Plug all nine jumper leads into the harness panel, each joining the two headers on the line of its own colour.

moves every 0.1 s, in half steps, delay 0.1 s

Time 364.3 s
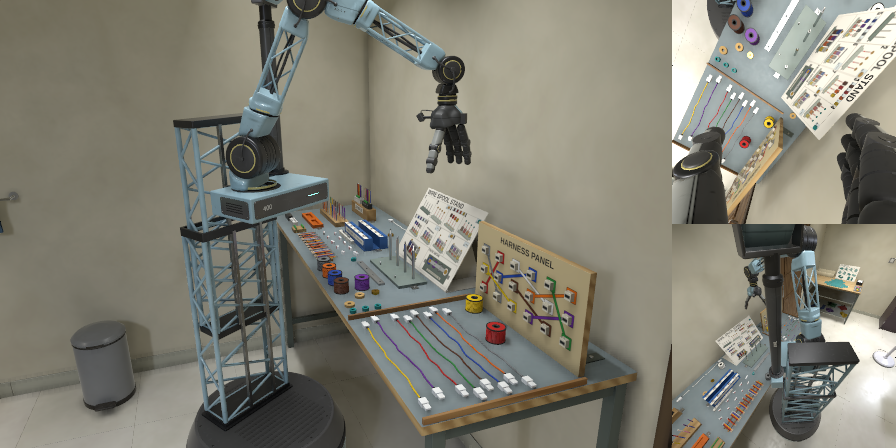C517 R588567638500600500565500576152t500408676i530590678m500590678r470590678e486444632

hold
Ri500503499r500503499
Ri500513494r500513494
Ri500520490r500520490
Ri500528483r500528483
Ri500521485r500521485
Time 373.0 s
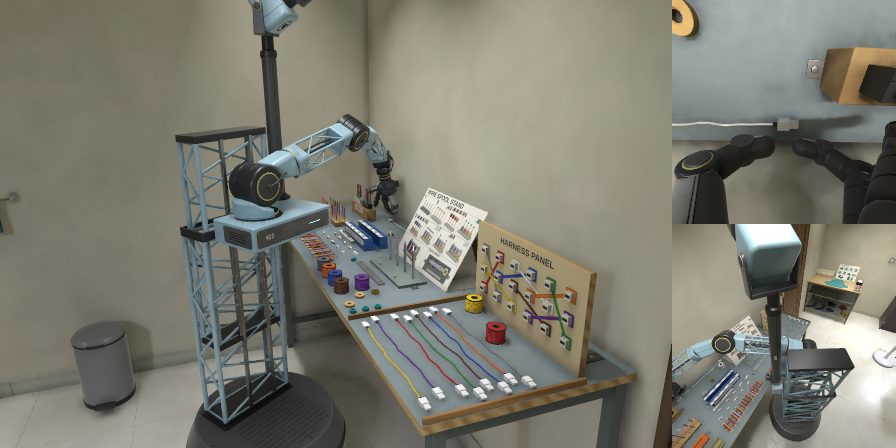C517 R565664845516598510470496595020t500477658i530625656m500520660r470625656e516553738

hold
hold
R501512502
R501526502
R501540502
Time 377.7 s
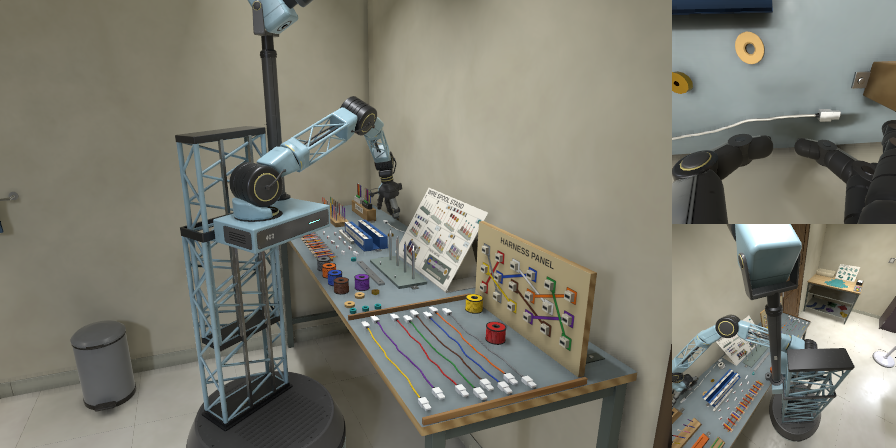C517 R567662821518597513465494593025t500475658i530624657m500523660r470622659e524532720

R492500507511414483500r500503497e536492448
R486506525510418488500e547522453
R487506533510424492500
R486508537509428495500
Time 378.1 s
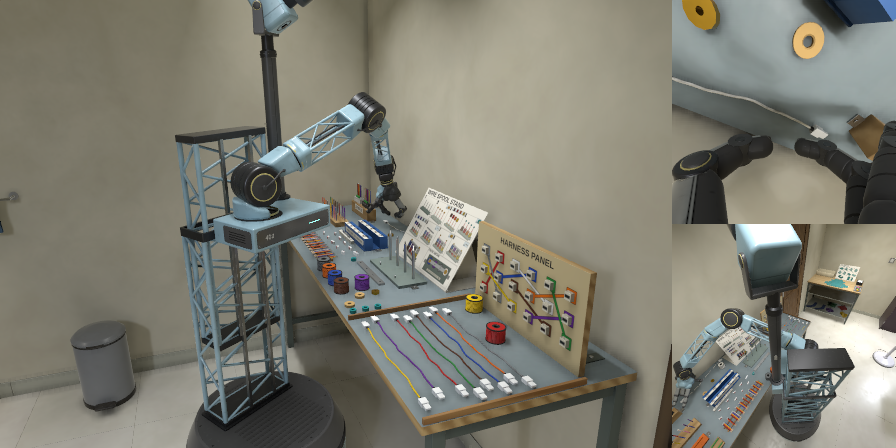C517 R565663826515594530417495556025t500475658i530625657m500523660r470622659e532535710

R484506538509432497500
R484506538510436498500
R486506537508438499500
R487508535508442499500
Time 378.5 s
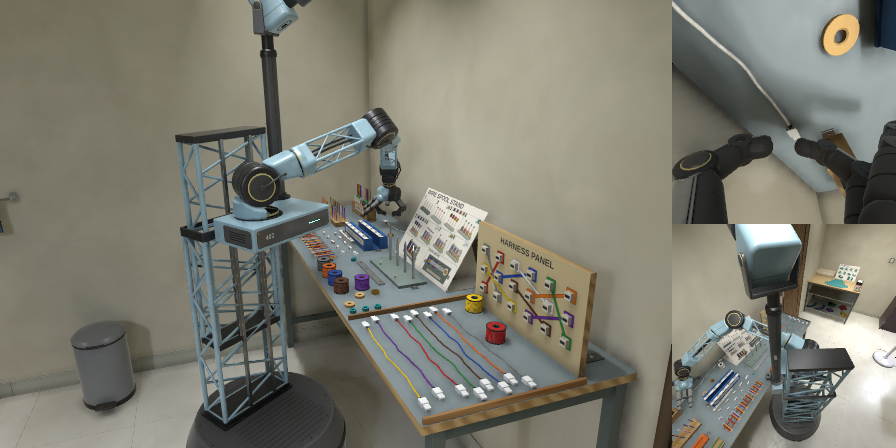C517 R561664834499592539401495510025t500475658i530624657m500523660r470622659e542551704

R489506528507454502500
R492504518507468502500
R496502508504484500500
hold
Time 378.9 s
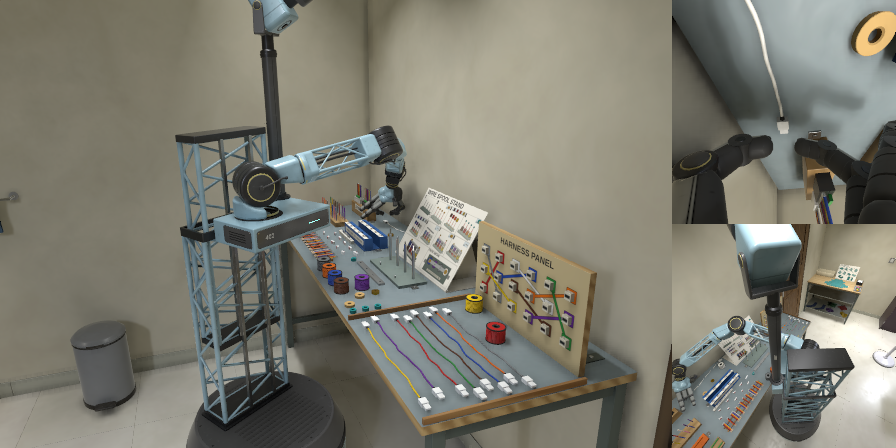C517 R560665838489591541401494485025t500475658i530624657m500523660r470622659e545562704

R500498500500500500500
R500498500
hold
hold
R500502500
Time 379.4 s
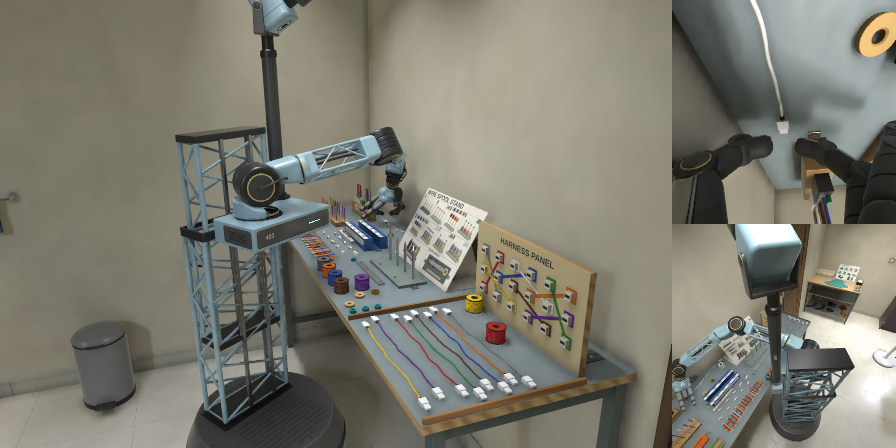C517 R560666838488591541401494485025t500475658i530624657m500523660r470622659e545563704

R498514505
R497528510500498500500
R498540511
R497544510
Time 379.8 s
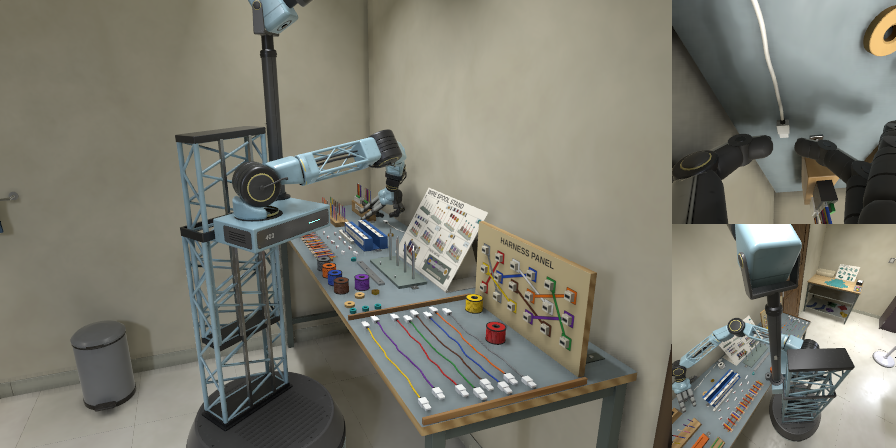C517 R559671840488591540402494484025t500475658i530624657m500523660r470622659e544567706

R496538508
R498526505
hold
R500504500t500500501i500499501
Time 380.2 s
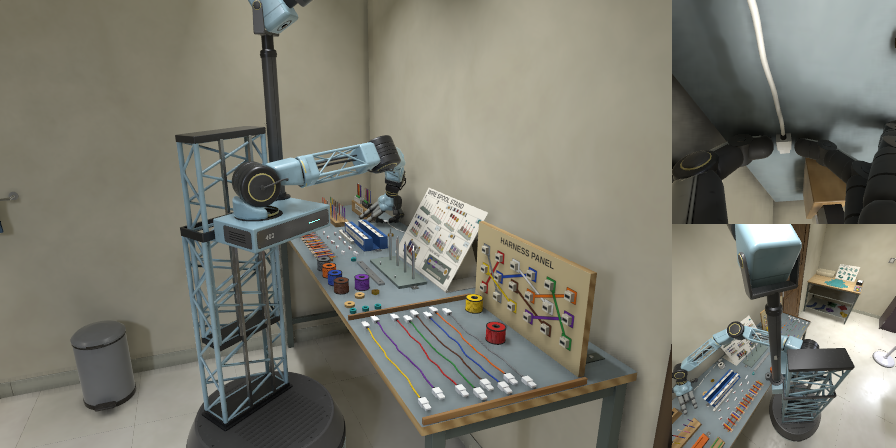C517 R559676841488591541401494484024t500475657i530625657m500523660r470622659e544571708

hold
R499504498
Rt500500501i500500499m500498500r500503497
R499508498t500504501m500495500
R499512496m500495500
Ri500501499m500495500r500503497
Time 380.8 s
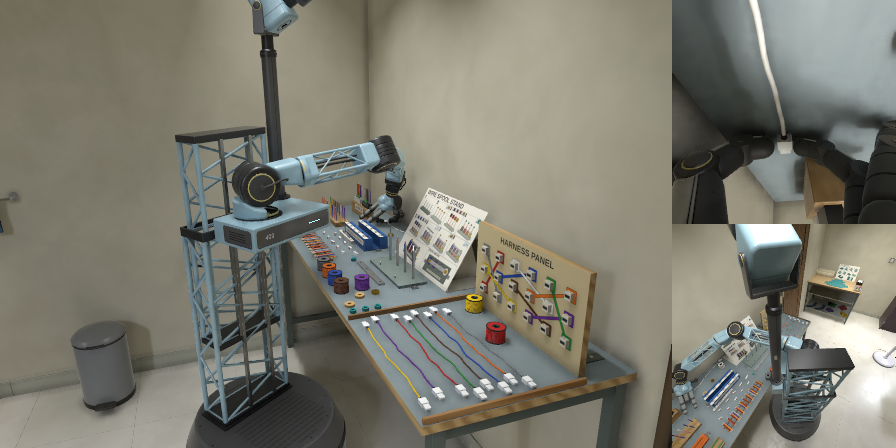C517 R559676841488591541401494484020t500477657i530624658m500520660r470622660e544571708

Rt500503501m500495500
Rt500498501m500499499
Rt500507496i500499501m500485491r500501499
Rt500517490i500496504m500471479r500498501
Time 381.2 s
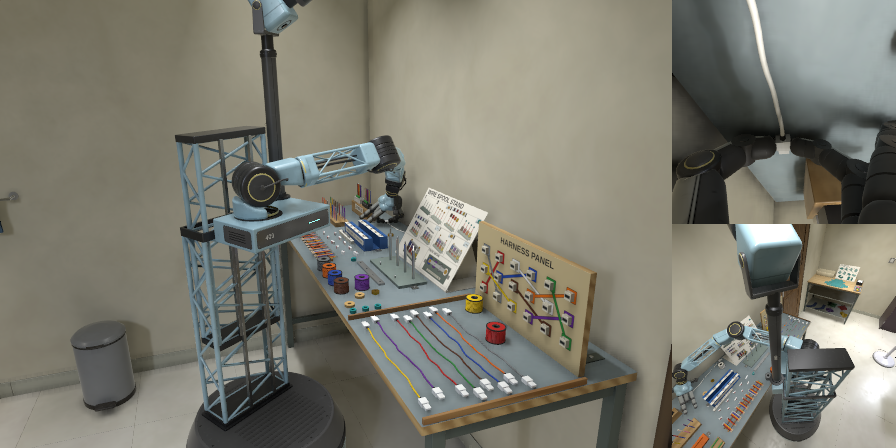C517 R559676841488591540401494484015t500478657i530623658m500517660r470621660e544571708

Rt500523485i500492507m500464471r500495504
R499506498t500522487i500490508m500466473r500493505
R499502498501498497500t500524486m500464472r500495504
R499490498r500497502
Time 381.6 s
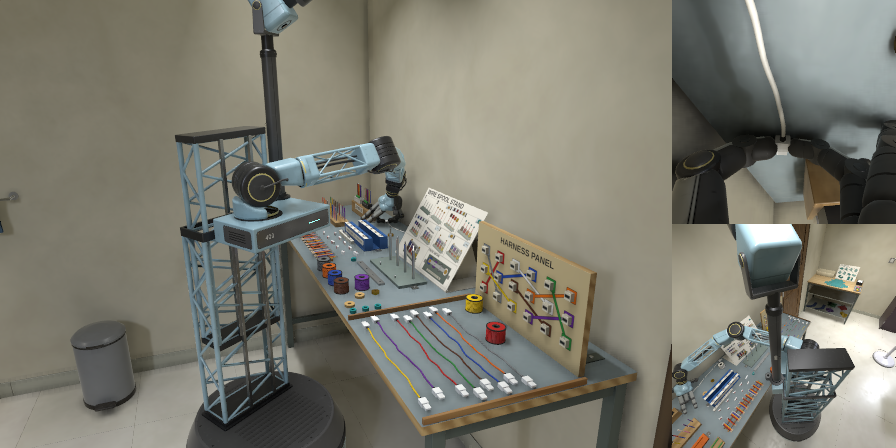C517 R559676841487591540402493484011t500480656i530622659m500515659r470609669e544571708

R500476500i500492506
R502462499i500492506m500463471r500500499e503476490
R500454500t500522486i500492505m500464472r500501499e503476490
R499458498t500519488i500492505m500468477r500499500
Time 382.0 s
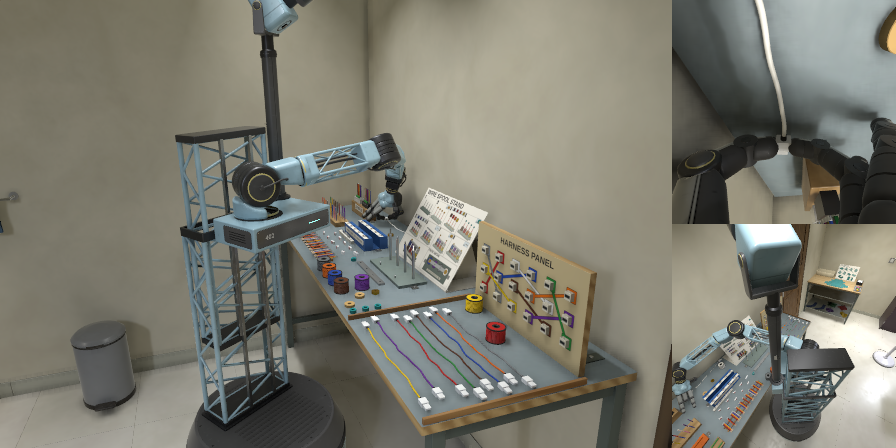C517 R559670841488591540402494483011t500481656i530612667m500515659r470604673e544567706

R498468501t500516491i500492505m500472482r500499501
R498482501t500513493i500492505m500477486
Rt500510495i500492505m500481489r500503498
Ri500491504r500504497
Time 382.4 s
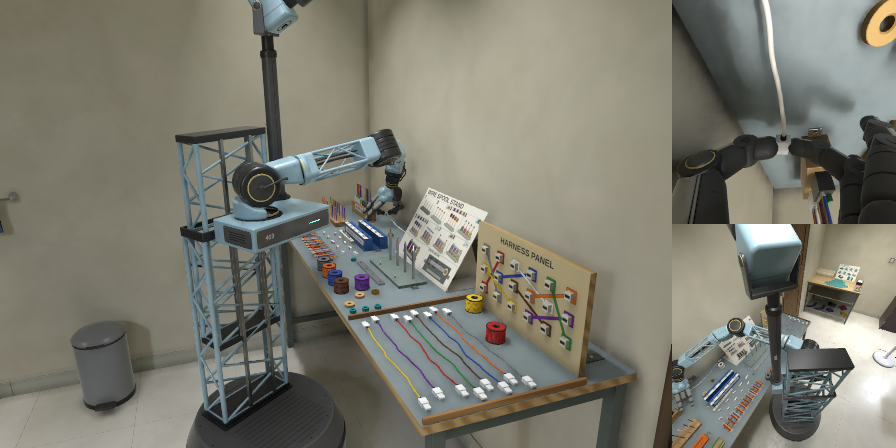C517 R559666841488591541402494483011t500481656i530602673m500515660r470602674e544564706

hold
Ri500510494r500509494
Ri500523485r500519486
Ri500523484r500519486
